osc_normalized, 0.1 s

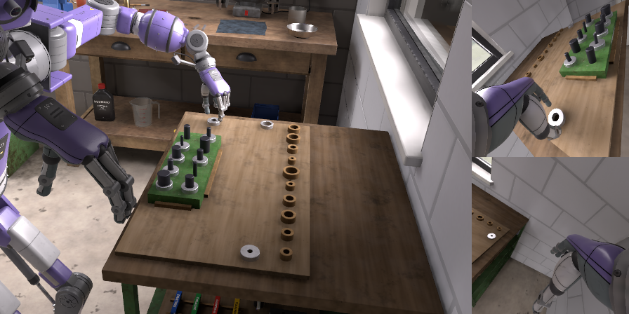R 457 -337 325, 0 0 -100, 100 0 0, 96, tips 15 -12 123, 21 106 124, 4 106 125, -13 107 122. L 405 506 44, 0 0 -100, -82 57 0, 30, tips 15 -16 124, 15 -77 125, 6 -44 74, -10 -40 66. Base. Camera 742 -783 690, -17 84 -51, 97 22 4

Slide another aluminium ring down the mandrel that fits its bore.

[0.000, 0.000, 0.000, 0.000, 0.000, 0.000, -1.00, 0.000, 0.000, 0.000, 0.000, 0.000, 0.000, 0.000, 0.000, 0.000, 0.000, 0.000, 0.000, 0.003, 0.001, -0.022, 0.000, 0.000, 0.000, 0.50, 0.001, -0.007, 0.000, 0.000, 0.015, 0.000, 0.000, 0.000, 0.000, 0.000, 0.000, 0.000, 0.000, 0.000, 0.000]
